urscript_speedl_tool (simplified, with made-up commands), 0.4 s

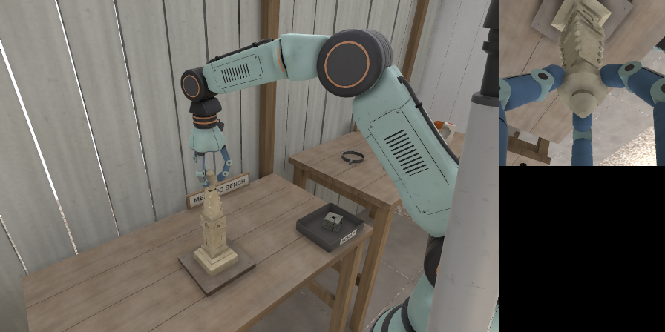R -108 400 697, 1 100 -1, 69 -1 -73, 33, tips 0 -24 146, 21 12 146, -22 13 146. Base. Camera 720, 0 46 89, 100 0 0

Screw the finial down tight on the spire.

speedl(in_tool([0.001, -0.001, -0.001, 0.00, 0.01, 1.97]), a=5)
rq_move(222)
set_thumb([0.000, 0.009, -0.005])
set_index([-0.007, -0.004, -0.009])
set_middle([0.011, -0.005, -0.009])
set_base([0.000, 0.000, 0.000])
